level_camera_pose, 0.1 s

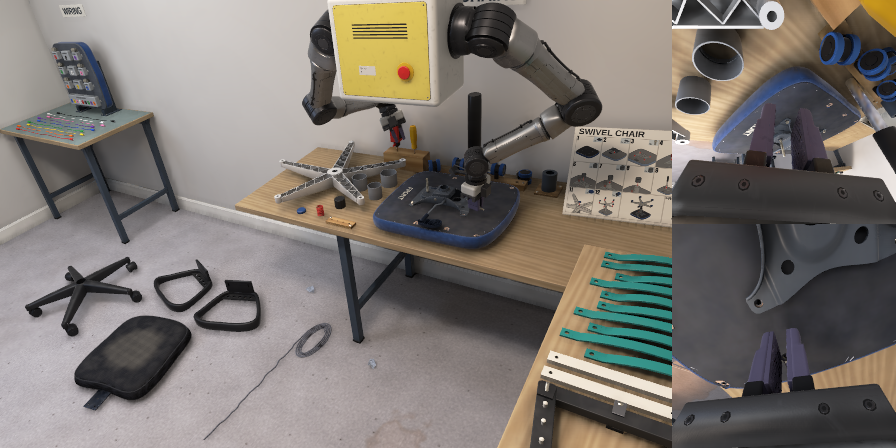R 348 895 1483, 3 99 14, 71 -12 69, 10. L 148 812 1936, 27 91 -30, 96 -29 -1, 20. Base. Camera 1640, -7 52 85, 99 14 0
R587724621503599514571488569010 L537703734527591470596471499020 B500500500

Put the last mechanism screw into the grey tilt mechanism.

R587727619505600498563498577007
